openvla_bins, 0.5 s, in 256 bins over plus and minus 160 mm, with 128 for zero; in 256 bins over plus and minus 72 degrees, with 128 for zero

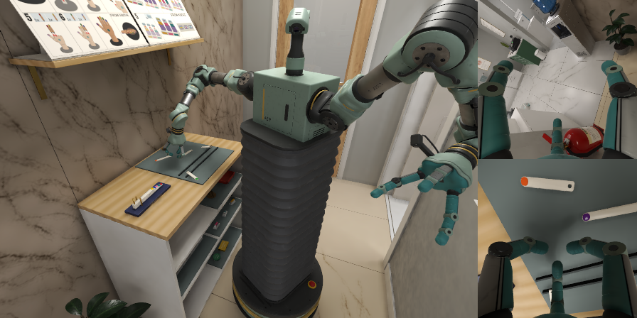R -350 -19 1356, -20 81 55, 95 2 31, 31, tips 0 -24 133, 21 12 133, -20 12 133. L 354 96 499, -78 60 -19, -37 -19 91, 142, tips 0 82 147, 71 -41 147, -71 -41 147. Base. Camera 732, -1 -86 -51

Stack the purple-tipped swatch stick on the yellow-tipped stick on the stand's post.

144 108 191 117 190 149 55 128 128 128 128 128 128 128 128 128 128 128 128 128 128 128 255 128 128 128 128 128 128 128 128 128 128 128 128
